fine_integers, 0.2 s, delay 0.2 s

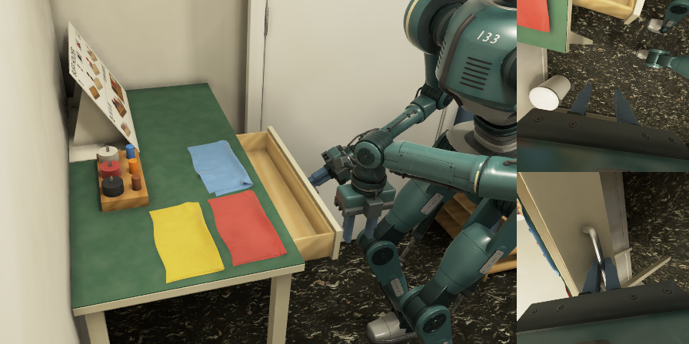R 367 -216 696, 86 0 -50, -50 0 -86, 10. L 451 210 871, 0 0 -100, -100 0 0, 40. Base. Camera 936 942 1583, -27 -79 -55, -95 31 4
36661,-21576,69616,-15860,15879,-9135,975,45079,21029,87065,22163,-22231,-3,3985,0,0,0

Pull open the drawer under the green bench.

35518,-21473,69619,-15870,15903,-9109,585,45061,21038,87081,22165,-22231,1,3985,1,0,0
